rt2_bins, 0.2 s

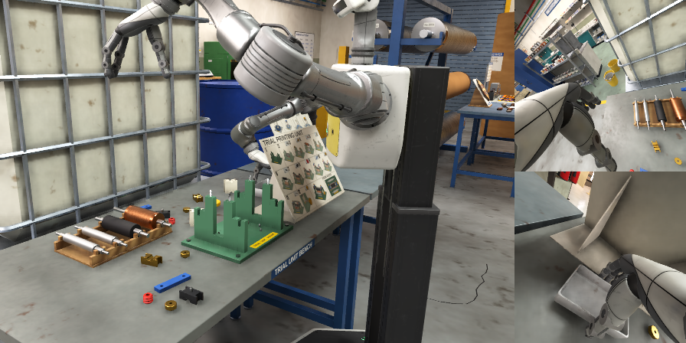R 315 -403 31, 0 0 -100, -89 46 0, 89, tips 10 -2 134, 25 103 136, 6 103 135, -11 104 131. L 604 299 497, 0 0 -100, -100 0 0, 104, tips 9 10 133, 25 -112 135, 6 -113 135, -11 -113 131. Base. Camera 318 1279 539, 2 -97 -26, -100 -3 2

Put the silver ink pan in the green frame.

0 128 128 128 128 128 128 57 128 137 129 127 124 129 128 126 128 128 128 128 128 128 128 128 128 128 0 128 128 128 128 128 128 128 128 128 128 128 128 128 128 128
